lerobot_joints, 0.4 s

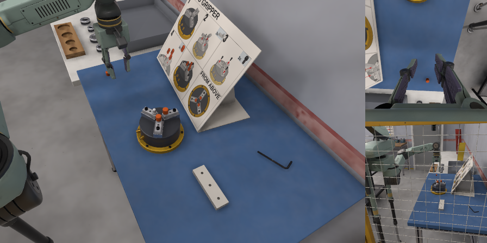R joints -98 107 71 102 69 104 77, 559 319 117, 0 -1 -100, -100 -6 0, 42. Torso joints 592. Camera 419 -334 601, 33 57 -75, 88 -47 4
{"j1.pos": -98.0, "j2.pos": 106.6, "j3.pos": 71.5, "j4.pos": 101.6, "j5.pos": 68.6, "j6.pos": 103.8, "j7.pos": 77.3, "grip.pos": 35, "t1.pos": 592.1}

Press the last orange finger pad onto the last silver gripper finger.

{"j1.pos": -99.1, "j2.pos": 104.1, "j3.pos": 76.8, "j4.pos": 87.8, "j5.pos": 75.9, "j6.pos": 103.5, "j7.pos": 85.4, "grip.pos": 35, "t1.pos": 592.0}
